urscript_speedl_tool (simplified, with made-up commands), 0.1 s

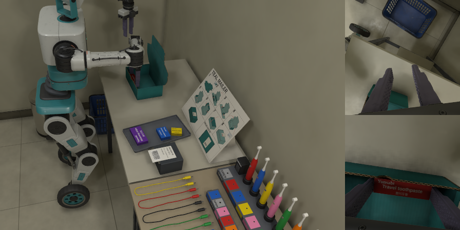R -127 1157 1648, 0 100 0, -38 0 93, 109. L -191 985 1902, 0 100 0, 61 0 79, 39. Base. Camera 1997, 6 65 76, 100 -9 0

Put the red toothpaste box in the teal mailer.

right: speedl(in_tool([0.000, 0.000, 0.061, 0.00, 0.00, 0.00]), a=5)
right: rq_move(43)
left: speedl(in_tool([0.000, 0.000, 0.000, 0.00, 0.00, 0.00]), a=5)
left: rq_move(177)
set_base([0.000, 0.000, 0.00])
